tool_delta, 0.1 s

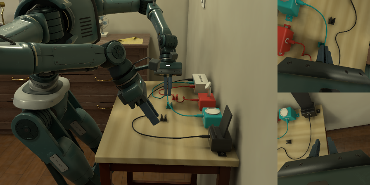R 35 362 707, 52 85 0, 0 0 -100, 26. L 107 440 1067, -4 88 -48, -100 0 7, 2. Base. Camera 496, -1 38 93, 100 2 0

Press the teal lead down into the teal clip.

L500500500500500500498 B500500500
